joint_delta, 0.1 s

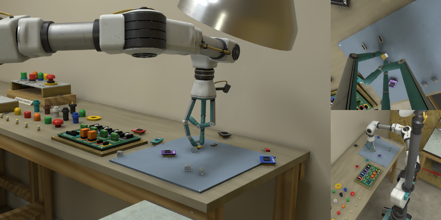R joints 106 61 -113 71 -81 79 -27, 603 -445 19, 0 0 -100, -81 -58 0, 43, tips 0 -20 200, -38 -22 123, -17 10 200. Torso joints 283. Base. Camera -448 -1244 418, 72 66 -22, 67 -74 2

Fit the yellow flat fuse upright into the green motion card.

R495500500501499494501500t500500500i500500500m500500500 B500500500
